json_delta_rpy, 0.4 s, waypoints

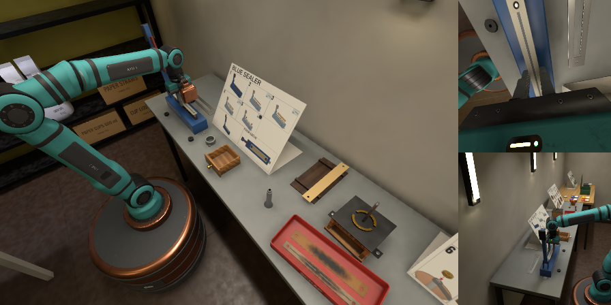R 475 -24 102, 0 0 -100, 95 -31 0, 21. Base. Camera -87 -796 710, 50 46 -74, 60 -80 -9

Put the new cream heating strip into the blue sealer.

{"arm": {"position": {"x": 0.3, "y": 0.2, "z": -18.9}, "grip": 0.00}, "base": {"forward": -0.2, "left": 0.0, "turn_left": 0.0}}
